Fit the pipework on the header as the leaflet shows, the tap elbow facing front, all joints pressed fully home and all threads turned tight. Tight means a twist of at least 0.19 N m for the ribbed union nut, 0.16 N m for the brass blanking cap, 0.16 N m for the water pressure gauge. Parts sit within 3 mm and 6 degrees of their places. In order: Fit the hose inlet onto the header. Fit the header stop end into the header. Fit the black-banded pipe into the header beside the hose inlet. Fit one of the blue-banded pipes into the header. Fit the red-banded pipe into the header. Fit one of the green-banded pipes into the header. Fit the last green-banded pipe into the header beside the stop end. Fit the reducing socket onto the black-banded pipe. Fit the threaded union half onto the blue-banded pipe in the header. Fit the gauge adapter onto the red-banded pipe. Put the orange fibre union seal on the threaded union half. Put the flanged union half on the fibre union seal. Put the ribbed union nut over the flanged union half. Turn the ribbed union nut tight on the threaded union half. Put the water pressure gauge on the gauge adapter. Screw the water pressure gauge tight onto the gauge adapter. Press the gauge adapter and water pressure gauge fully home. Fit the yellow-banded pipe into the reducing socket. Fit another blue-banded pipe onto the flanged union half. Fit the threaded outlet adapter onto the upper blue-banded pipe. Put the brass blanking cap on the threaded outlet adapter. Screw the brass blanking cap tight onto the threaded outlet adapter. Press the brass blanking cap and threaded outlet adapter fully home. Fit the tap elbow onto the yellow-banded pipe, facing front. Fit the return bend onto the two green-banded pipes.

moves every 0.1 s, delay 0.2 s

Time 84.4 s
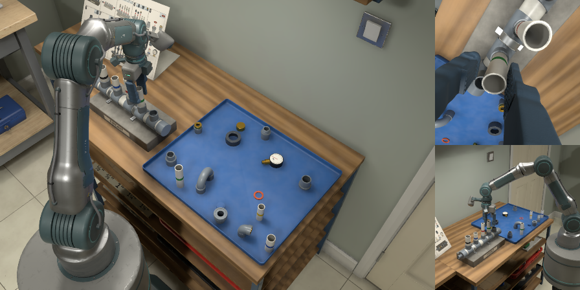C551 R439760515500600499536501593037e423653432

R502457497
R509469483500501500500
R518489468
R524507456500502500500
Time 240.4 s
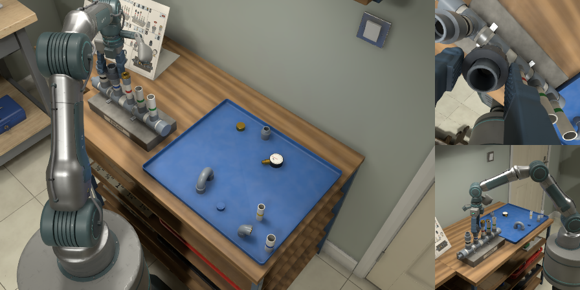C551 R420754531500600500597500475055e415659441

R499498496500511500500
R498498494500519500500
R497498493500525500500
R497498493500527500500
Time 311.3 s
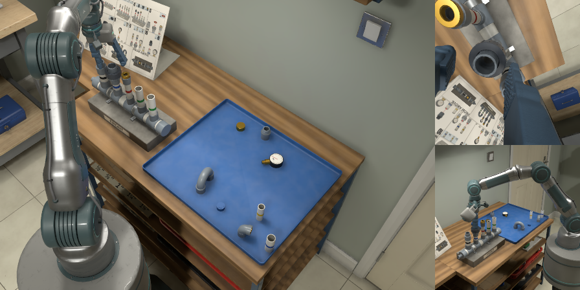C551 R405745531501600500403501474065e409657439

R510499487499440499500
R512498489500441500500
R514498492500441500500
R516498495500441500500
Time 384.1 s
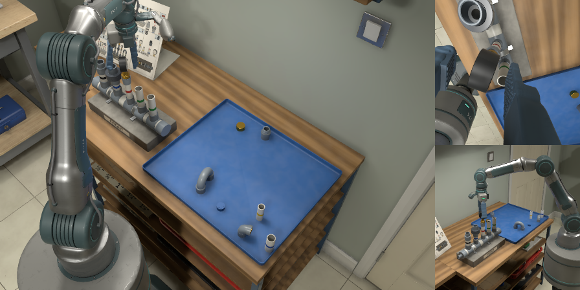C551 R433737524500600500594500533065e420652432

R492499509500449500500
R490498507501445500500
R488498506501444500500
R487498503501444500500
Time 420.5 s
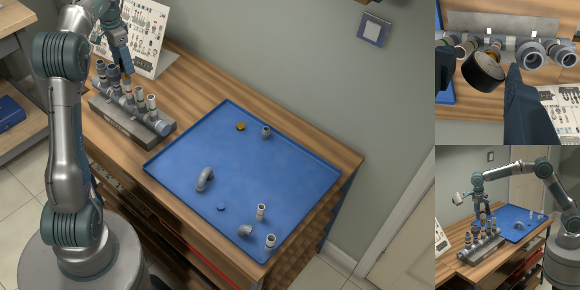C551 R421738527501600499427501569065e415654434

R496499487500451500500
R498498488500459500500
R500498491499469500500
R502498494499478500465
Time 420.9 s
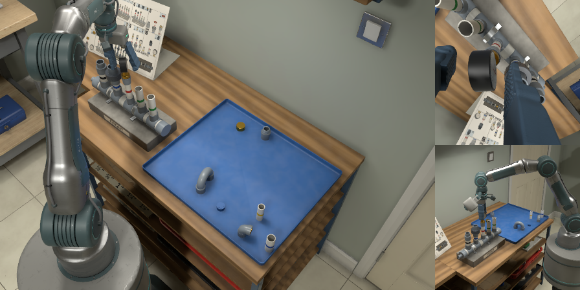C551 R419738522501600500400501506065e414651430

R508499497499488500500
R513499499
R512499499
R505499499
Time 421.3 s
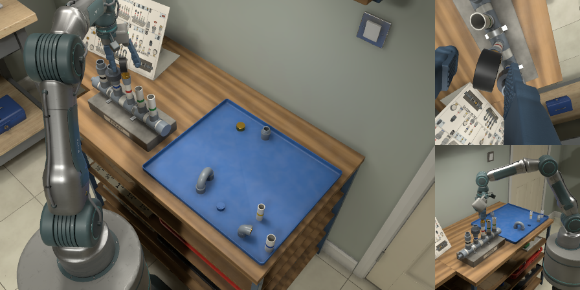C551 R422737521501600499401501485043e415651429

hold
hold
hold
hold
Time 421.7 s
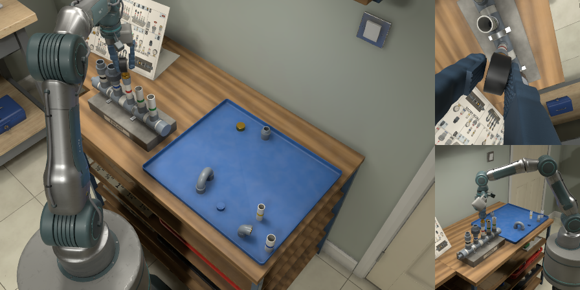C551 R423738521501600499401501485030e416651430

R502498499501500500493
R503498499
hold
R501500498500500500493
R500501498
R500502498500500500490
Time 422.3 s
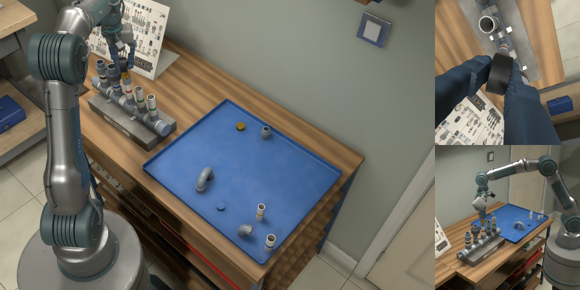C551 R424737522501600500401501485022e416651429

R500503498500500500490
R500504498500501500490
R500505499500505500500
R500505500500511500500
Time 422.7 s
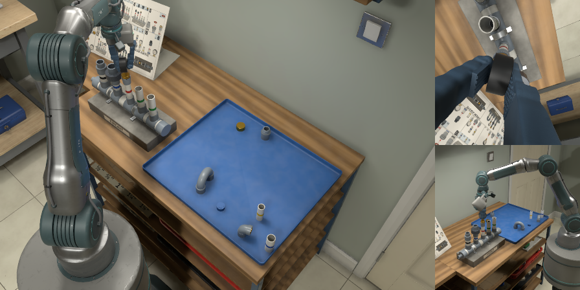C551 R424738521501600500401501485021e416651429

R500505501499518500500
R500505501500525500500
R501505501500532500500
R501505501501538500500
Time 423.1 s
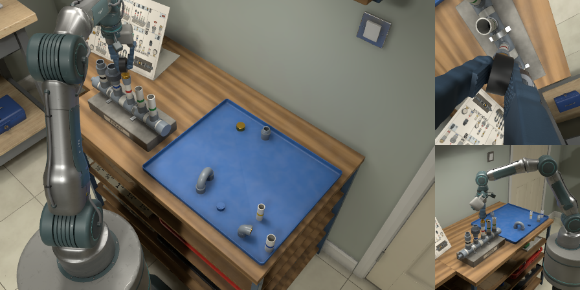C551 R424738522501600499400501503021e416652431

R502505502500543501500
R503505502500546500500
R503505502500548500500
R503505501501549500500
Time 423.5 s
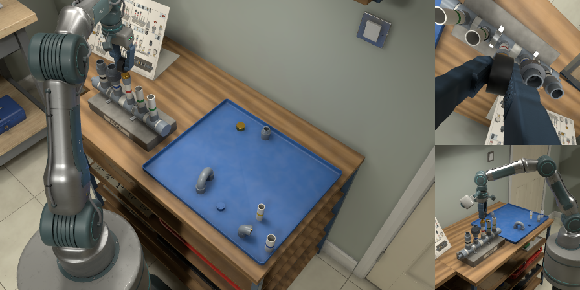C551 R424738523501600499416501554021e417652432

R504505500501549500500
R504505500501549500500
R505505499500549500500
R505505499500549500500
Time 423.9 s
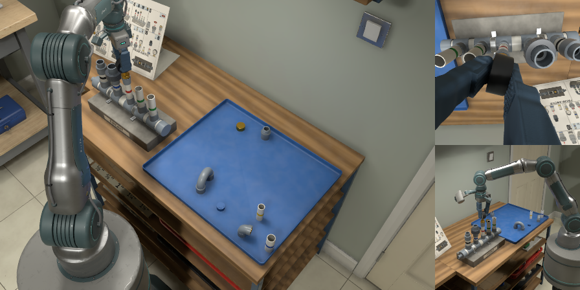C551 R426738524501600499467501595021e417653433

R504505498500549500500
R504506497500549499500
R504506496501549499500
R504506495501548500500
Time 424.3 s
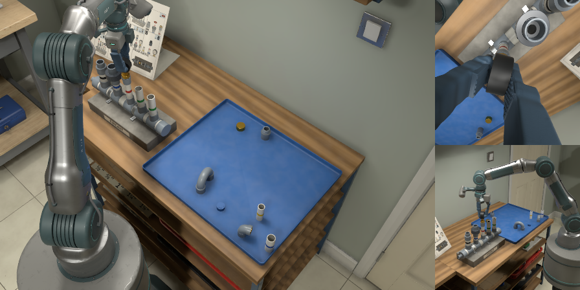C551 R427738524500600499534501594021e418653433

R503506495500545500500
R502506495500542500500
R501506496500536499500
R501506496500530499500
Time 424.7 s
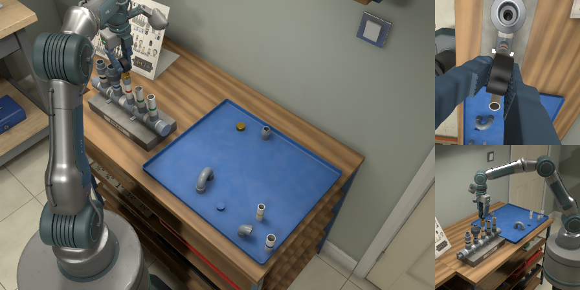C551 R429738523500600499583500555021e418652432

R501506496500523499500
R500506497500517500500
R500506497500509500500
hold
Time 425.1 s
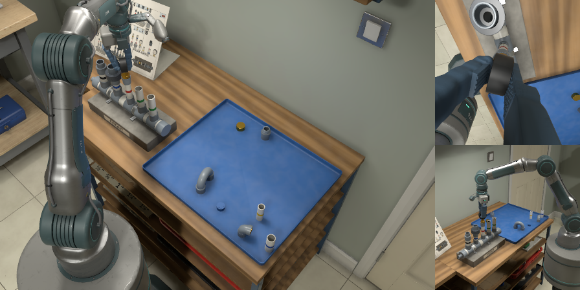C551 R429738522500600499598500520021e418652431

hold
R501504499500501499540
R502502500500501499540
R509500501500500499540
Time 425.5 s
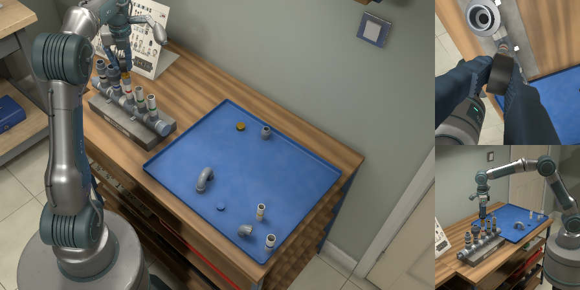C551 R429738522500600499599500515021e418652431

R515496500500498500532
R513495501500493500500
R505497503500485500500
R498499505501474500500
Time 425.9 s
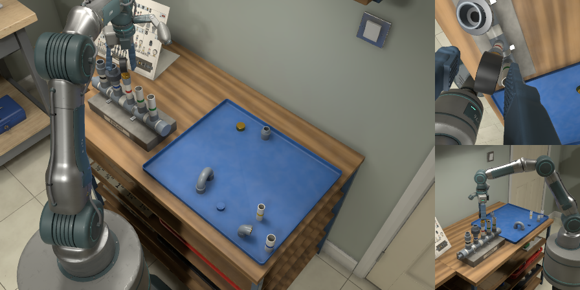C551 R433738523500600499598500518065e420652432

R496499506501465500500
R494498508501456500500
R492498509500449500500
R489499507500445500500
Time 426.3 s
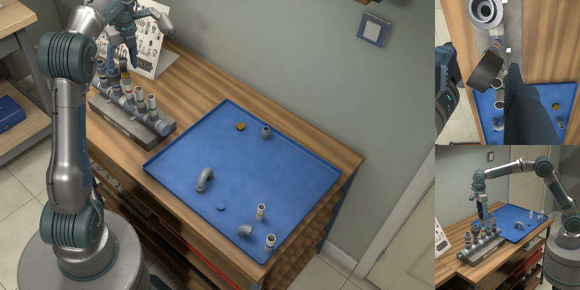C551 R432738526501600499580500560065e420654434

R488499505500444500500
R487498502501444500500
R487498500501444500500
R486498497500444500500
